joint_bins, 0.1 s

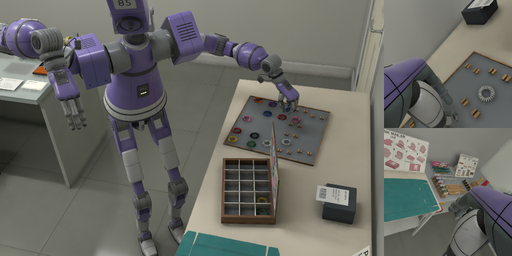R joints 17 126 28 101 116 -71 27, 431 -321 572, 0 0 -100, 100 0 0, 96, tips 15 -12 123, 21 106 124, 4 106 125, -13 107 122. L joints -28 43 50 107 56 -56 5, 269 569 126, 1 -1 -100, -92 -40 0, 5, tips 15 -33 124, 16 -61 125, 6 -44 74, -10 -40 66. Torso joints 491. Base. Camera 1574 -434 1397, -71 30 -64, 43 90 -6

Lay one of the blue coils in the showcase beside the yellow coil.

128 128 128 128 128 128 128 255 128 128 128 128 128 128 128 128 128 128 128 128 124 127 136 116 142 130 110 14 128 128 128 128 128 128 128 128 128 128 128 128 128 128 128 128
